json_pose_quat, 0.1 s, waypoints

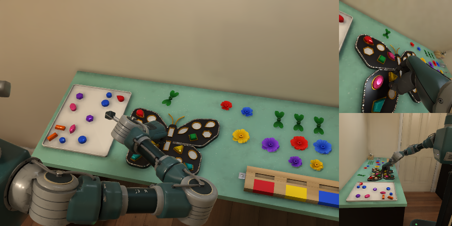R 506 -151 809, 3 -2 -100, 96 -29 3, 15, tips 15 25 124, 15 65 126, 7 45 62, -10 43 56, -22 42 51. Base. Camera -218 -618 1967, 57 31 -76, 44 -90 -4
{"arm": {"position": [0.506, -0.151, 0.809], "rotation": [0.015, 0.803, 0.595, 0.007], "gripper": 0.015, "thumb": [0.015, 0.025, 0.124], "index": [0.015, 0.065, 0.126], "middle": [0.007, 0.045, 0.062], "ring": [-0.010, 0.043, 0.056], "little": [-0.022, 0.042, 0.051]}, "base": [0.000, 0.000, 0.000]}

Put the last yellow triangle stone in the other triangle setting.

{"arm": {"position": [0.506, -0.151, 0.815], "gripper": 0.021, "thumb": [0.015, 0.021, 0.124], "index": [0.015, 0.070, 0.126], "middle": [0.007, 0.045, 0.063], "little": [-0.021, 0.041, 0.051]}}
